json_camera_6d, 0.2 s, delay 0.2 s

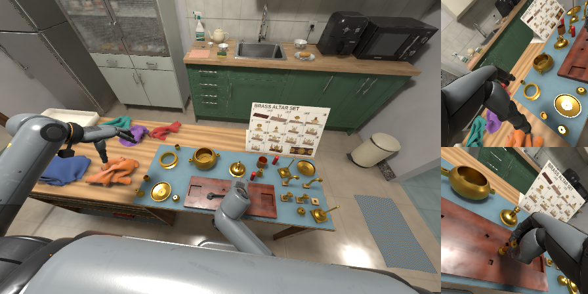R 67 204 670, 0 61 80, 33 -75 57, 9, tips 17 32 123, 25 58 124, 6 56 124, -14 43 57. L -389 9 566, 0 60 80, -57 66 -49, 96, tips 17 13 122, 29 -106 123, 6 -107 125, -18 -107 121. Base. Camera 772, 0 -60 -80
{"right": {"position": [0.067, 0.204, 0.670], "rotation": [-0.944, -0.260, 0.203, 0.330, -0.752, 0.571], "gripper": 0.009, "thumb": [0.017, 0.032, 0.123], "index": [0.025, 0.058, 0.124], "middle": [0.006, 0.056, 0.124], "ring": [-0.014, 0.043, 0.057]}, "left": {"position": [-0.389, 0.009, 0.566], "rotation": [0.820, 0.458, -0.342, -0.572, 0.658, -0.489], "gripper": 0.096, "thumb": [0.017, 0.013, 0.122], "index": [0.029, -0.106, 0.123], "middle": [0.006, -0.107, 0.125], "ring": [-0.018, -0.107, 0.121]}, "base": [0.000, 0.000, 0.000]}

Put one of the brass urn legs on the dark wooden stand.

{"right": {"position": [0.061, 0.211, 0.664], "rotation": [-0.801, -0.476, 0.365, 0.599, -0.639, 0.482], "gripper": 0.000, "thumb": [0.019, 0.048, 0.118], "index": [0.024, 0.048, 0.120], "middle": [0.006, 0.048, 0.120], "ring": [-0.013, 0.042, 0.057]}, "left": {"position": [-0.389, 0.009, 0.566], "rotation": [0.820, 0.459, -0.342, -0.572, 0.658, -0.490], "gripper": 0.096, "thumb": [0.017, 0.013, 0.122], "index": [0.029, -0.106, 0.123], "middle": [0.006, -0.107, 0.125], "ring": [-0.018, -0.107, 0.121]}, "base": [0.000, 0.000, 0.000]}
